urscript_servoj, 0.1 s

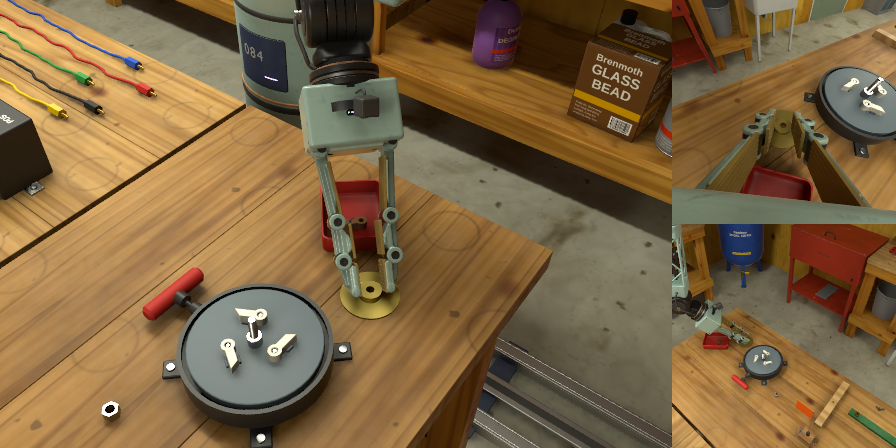R joints -48 45 140 0 -51 0, 515 548 34, 47 53 -70, 75 -66 0, 29. Torso joints 151. Camera 963 853 660, -55 -45 -70, -62 78 -1
servoj([-0.8462, 0.7881, 2.4492, 0.0002, -0.8856, 0.0019])
rq_move(213)
set_torso([0.151])

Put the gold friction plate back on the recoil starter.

servoj([-0.8462, 0.7730, 2.4519, 0.0003, -0.8736, 0.0021])
rq_move(254)
